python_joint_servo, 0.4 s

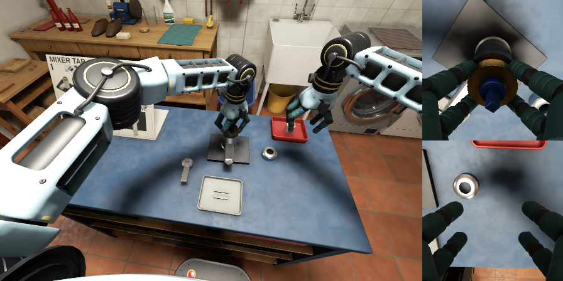R joints 96 39 -92 80 -86 92 -52, 551 -213 1041, 0 0 -100, 5 -100 0, 57, tips 18 -37 131, 19 37 132, -19 37 131, -19 -36 131. L joints 97 2 -110 55 -73 78 1, 559 4 973, -1 0 -100, 66 -75 -1, 29, tips 20 22 130, 19 -23 131, -19 -20 130, -19 20 130. Torso joints 739. Base. Head 9 51. Camera 131 9 1433, 62 10 -78, 16 -99 0
right.servo_j([1.676, 0.687, -1.611, 1.404, -1.498, 1.610, -0.902])
right.gripper.move(0.057)
right.move_thumb(0.018, -0.037, 0.131)
right.move_index(0.019, 0.037, 0.132)
right.move_middle(-0.019, 0.037, 0.131)
right.move_ring(-0.019, -0.036, 0.131)
left.servo_j([1.688, 0.031, -1.917, 0.956, -1.266, 1.369, 0.018])
left.gripper.move(0.029)
left.move_thumb(0.020, 0.022, 0.130)
left.move_index(0.019, -0.023, 0.131)
left.move_middle(-0.019, -0.020, 0.130)
left.move_ring(-0.019, 0.020, 0.130)
torso.move(0.739)
base.move(0.000, 0.000, 0.000)
head.move(0.156, 0.889)

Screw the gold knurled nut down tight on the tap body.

right.servo_j([1.677, 0.686, -1.611, 1.403, -1.497, 1.611, -0.902])
right.gripper.move(0.058)
right.move_ring(-0.019, -0.037, 0.131)
left.servo_j([1.675, 0.047, -1.881, 0.969, -1.303, 1.385, -1.011])
left.gripper.move(0.015)
left.move_thumb(0.019, -0.006, 0.116)
left.move_index(0.019, 0.020, 0.104)
left.move_middle(-0.019, 0.019, 0.105)
left.move_ring(-0.019, -0.018, 0.106)
